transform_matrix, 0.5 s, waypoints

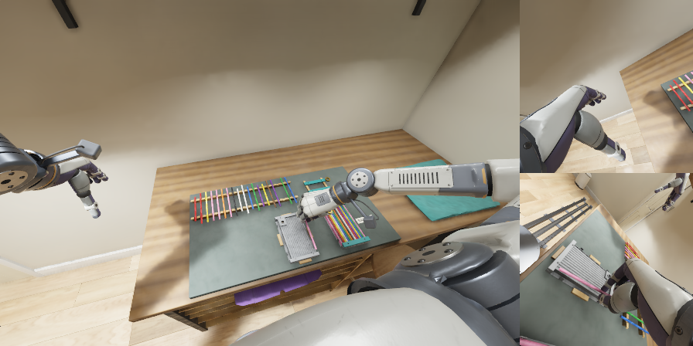R 361 -316 864, 19 7 -98, 23 97 11, 0, tips 15 37 124, 16 55 125, 6 44 72, -10 40 64, -22 39 57. L 545 201 1069, 0 0 -100, -100 0 0, 96, tips 15 12 123, 21 -106 124, 4 -106 125, -13 -107 122, -28 -104 102. Base. Camera 123 -34 1430, 64 -30 -71, -42 -91 0
right matrix: -0.954 0.231 0.191 0.361 0.247 0.967 0.068 -0.316 -0.169 0.112 -0.979 0.864; gripper: 0.000; thumb: 0.015 0.037 0.124; index: 0.016 0.055 0.125; middle: 0.006 0.044 0.072; ring: -0.010 0.040 0.064; little: -0.022 0.039 0.057
left matrix: 0.001 -1.000 0.000 0.545 -1.000 -0.001 -0.001 0.201 0.001 0.000 -1.000 1.069; gripper: 0.096; thumb: 0.015 0.012 0.123; index: 0.021 -0.106 0.124; middle: 0.004 -0.106 0.125; ring: -0.013 -0.107 0.122; little: -0.028 -0.104 0.102
base: 0.000 0.000 0.000

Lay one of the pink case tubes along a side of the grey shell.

right matrix: -0.959 0.220 0.179 0.359 0.236 0.969 0.076 -0.316 -0.157 0.115 -0.981 0.853; thumb: 0.016 0.039 0.124; index: 0.016 0.054 0.125; middle: 0.006 0.043 0.072; ring: -0.010 0.040 0.063
left matrix: 0.001 -1.000 0.000 0.546 -1.000 -0.001 -0.001 0.201 0.001 0.000 -1.000 1.069
